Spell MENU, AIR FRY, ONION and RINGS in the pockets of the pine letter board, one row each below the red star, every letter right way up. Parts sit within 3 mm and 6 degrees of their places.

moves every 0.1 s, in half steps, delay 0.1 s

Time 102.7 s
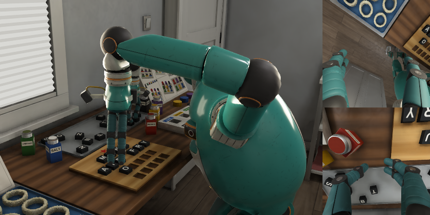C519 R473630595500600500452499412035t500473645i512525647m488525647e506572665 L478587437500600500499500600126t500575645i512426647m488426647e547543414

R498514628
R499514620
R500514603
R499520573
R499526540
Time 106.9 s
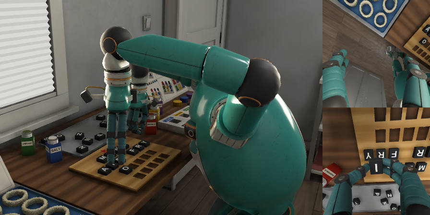C519 R482628555500600501451501413025t500478645i512521647m488521646e475573632 L478587437500600499499501600126t500575645i512426647m488426647e547543414

R513520382e467508379
R511522397
R509528430
R504532463
R502528486
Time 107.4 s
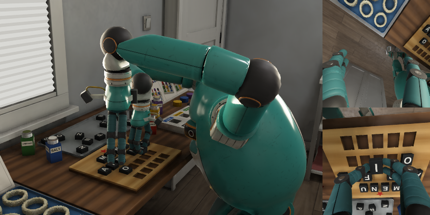C519 R485635529500600501451501413025t500478645i512521647m488521646e467576601 L478587436500600500499500600126t500575645i512426647m488426647e547543414

R500520496
R500512500
hold
R499502502
hold
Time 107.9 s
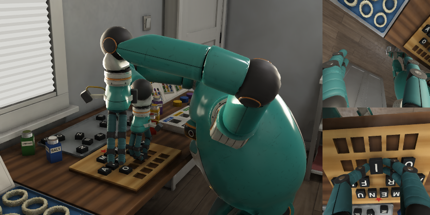C519 R485639528500600500451500413025t500478645i512521647m488521646e466579599 L478587437500600500499500600126t500575645i512426647m488426647e547543414

hold
hold
R495508502500502500500
R490516504
R490518504500502500500
R494516504
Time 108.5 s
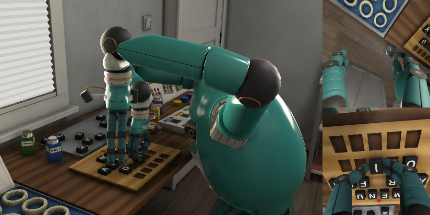C519 R484641528500600500450500414025t500478645i512521647m488521646e466580600 L478587437500600500499500600126t500575645i512426647m488426647e547543414

R497512501
R500508500t500507498i500494498m500494499
Rt500502499i500498499m500498499
R502500501t500499500i500501500m500501500
Rt500498500i500502500m500502500
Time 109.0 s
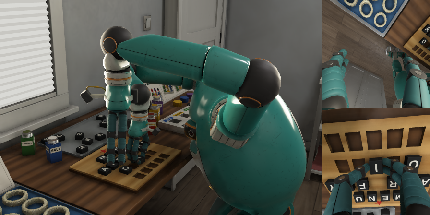C519 R483643529500600500449500414026t500478645i512521646m488521646e466581600 L478587437500600500499500600126t500575645i512426647m488426647e547543414

R500498500t500497500i500503500m500503500
Rt500497500i500503500m500503500
Ri500503500
hold
Rt500499500
R500498500
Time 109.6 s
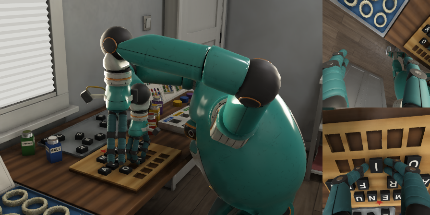C519 R483643529500600500449500414034t500474645i512525647m488525646e466581600 L478587437500600500499500600126t500575645i512426647m488426647e547543414

R500484500
R499470502t500497500i500503500m500503500
R490464504
R474464511m500503500
R443472524500502500500
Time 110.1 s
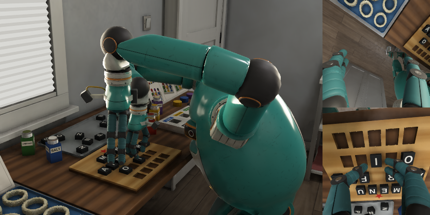C519 R482636529500600500450500414039t500471645i512528647m488528647e466578601 L478587436500600500499500600126t500575645i512426647m488426647e547543414

R412482538500504500500
R390490549500506500500e508498555
R380492553500506500500e509496547
R374498555500506500500
R377504554500506500500
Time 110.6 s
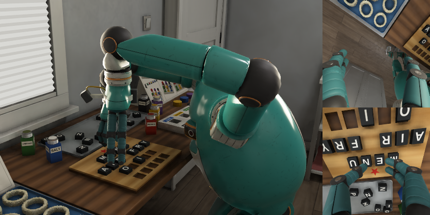C519 R455632541501600500446500416041t500471645i512528647m488529647e468577613 L478587437499600500499500600126t500575645i512426647m488426647e547543414

R384508553501506503500
R397512547501506503500
R424520534
R454528518
R480528507
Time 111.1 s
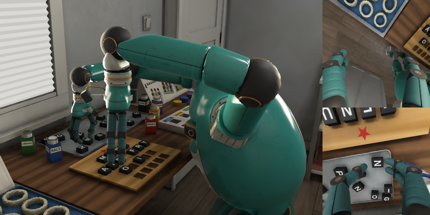C519 R429636553501600500442500419041t500471645i512528647m488529647e468581616 L478587437500600500499500600126t500575645i512426647m488426647e547543414

R495520502
R500510500
R503506499
hold
hold
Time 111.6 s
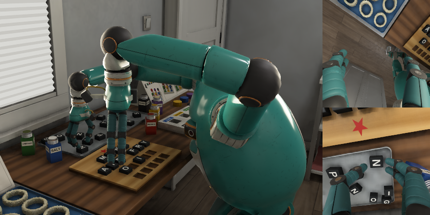C519 R427640553500600500442500418041t500471645i512528647m488529647e468583615 L478587437500600500499500600126t500575645i512426647m488426647e547543414

hold
R501512498e500498500
R503524497500498500500
R503526497t500503499i500497499m500497499
R501524498t500503500i500497500m500497500
Rt500504500i500495500m500495500
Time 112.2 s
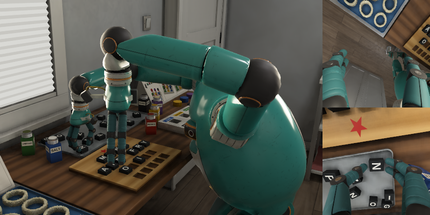C519 R428644553500600500443500418040t500471645i512528646m488528646e468584615 L478587437500600500499500600126t500575645i512426647m488426647e547543414

R499504502t500504501
Rt500504500i500495500m500496500
R500500500t500501500i500499500m500499500
Rt500504498i500496499m500497499
Rt500509497i500494498m500494498
Rt500511497i500492498m500492498
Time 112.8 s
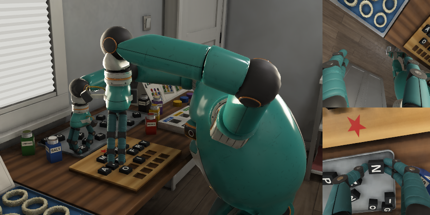C519 R428645553500600500443500418033t500474646i512524647m488525647e468585615 L478587437500600500499500600126t500575645i512426647m488426647e547543414

R500498500t500510497i500492498
R500486500t500510497i500491498m500492498
R500472500
R505460498500498500500
R514456491500492500500
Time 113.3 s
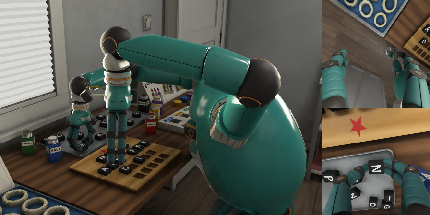C519 R428643553500600500443500418031t500475645i512524647m488524646e468584615 L478587437500600500499500600126t500575645i512426647m488426647e547543414

R535462477500474500500
R558476463500454500500
R572484456500438500500e498488488
R577486453500428500500e498488484
R577488453501424498500e496490477
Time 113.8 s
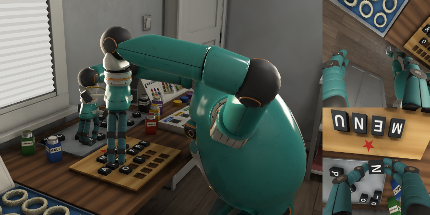C519 R437635547500600500465500406031t500475645i512524647m488524646e468580614 L478587437500600500499500600126t500575645i512426647m488426647e547543414

R572492456501424498500
R569496457500422500500
R571496457500422500500
R574498454500422500500
R575498453498426499500
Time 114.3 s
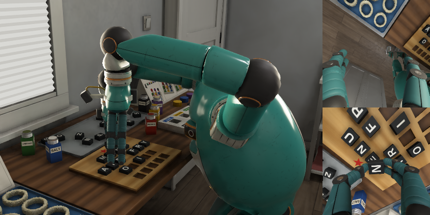C519 R459632534499600500543500410031t500475645i512524647m488524646e467579607 L478587437500600500499500600126t500575645i512426647m488426647e547543414

R575502453501432498500
R571508457501442498500e498500452
R551518469498462499500
R528528483498480499500
R511528494
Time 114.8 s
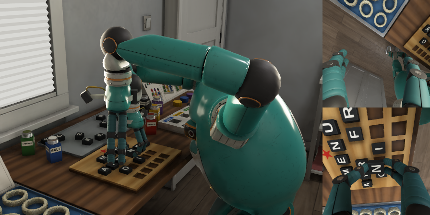C519 R478634522500600500585500447031t500475645i512524647m488524646e466580596 L478587436500600500499500600126t500575645i512426647m488426647e547543414

R503520497
R500512500500500500500
hold
hold
hold
